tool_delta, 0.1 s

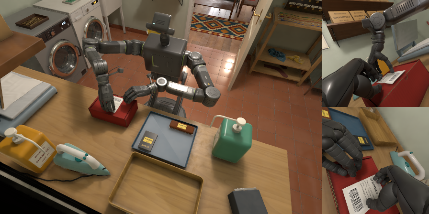R -262 796 663, -2 100 7, 28 8 -96, 52, tips 15 13 124, 21 81 125, 4 80 125, -12 81 121, -28 82 109. L -177 784 693, -71 63 -31, 53 77 35, 14, tips 15 -32 124, 20 -61 126, 4 -61 125, -12 -62 122, -28 -64 109. Base. Camera 897, 2 77 63, 100 -3 0

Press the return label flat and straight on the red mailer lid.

R501497509503501500504t500500500i500502500m501505502 L485506505490499511501t500500500m500501500r500500500l500500500 B500500500
